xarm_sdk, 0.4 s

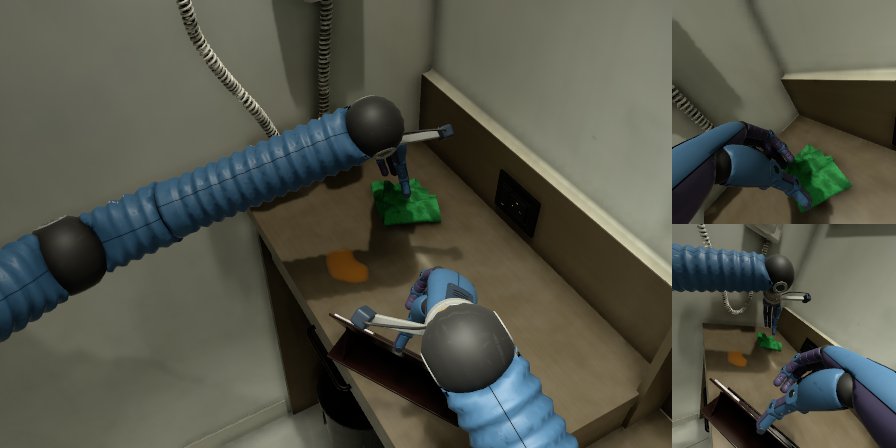R 547 -313 156, 18 38 -91, 98 -11 15, 44, tips 15 12 144, 23 71 142, 6 71 142, -10 72 137. L 882 -221 109, 14 -22 -97, -90 -44 -3, 44, tips 15 -12 144, 23 -71 142, 6 -71 142, -10 -71 137. Camera 52 -406 846, 66 25 -71, 31 -95 -5
right.set_servo_cartesian([547.5, -312.7, 156.2, 170.7, -22.9, 87.3])
right.set_gripper_position(319)
right.move_thumb(15.1, 12.3, 144.4)
right.move_index(22.9, 70.8, 141.8)
right.move_middle(5.8, 71.2, 142.0)
right.move_ring(-10.3, 72.1, 137.4)
left.set_servo_cartesian([882.2, -221.4, 109.5, -178.2, -15.0, -64.1])
left.set_gripper_position(318)
left.move_thumb(15.2, -12.2, 144.4)
left.move_index(22.7, -70.5, 141.9)
left.move_middle(5.9, -70.9, 142.4)
left.move_ring(-10.4, -71.4, 137.4)

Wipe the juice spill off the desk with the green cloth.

right.set_servo_cartesian([554.7, -302.6, 108.7, 170.7, -22.9, 87.3])
right.set_gripper_position(320)
right.move_thumb(15.2, 12.2, 144.4)
right.move_index(22.9, 70.9, 141.8)
right.move_ring(-10.3, 71.4, 137.4)
left.set_servo_cartesian([886.7, -224.3, 84.9, -178.2, -14.9, -64.1])
left.set_gripper_position(322)
left.move_thumb(15.3, -11.9, 144.4)
left.move_index(22.9, -70.2, 142.0)
left.move_middle(5.9, -71.1, 142.4)
left.move_ring(-10.4, -71.3, 137.5)
